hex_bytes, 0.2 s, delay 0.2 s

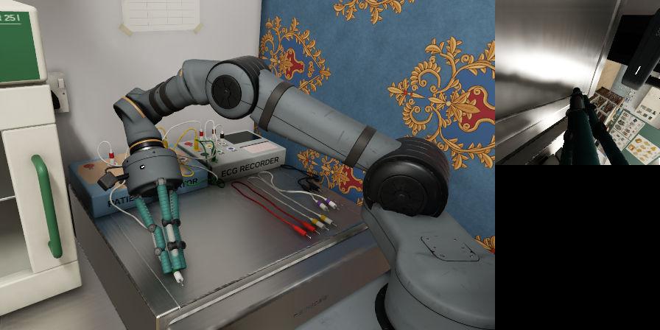R -103 431 529, 33 71 -62, 93 -35 9, 13. Camera 451, 2 41 91, 100 -5 0

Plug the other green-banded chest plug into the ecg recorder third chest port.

7E587870B8718C8788FF3
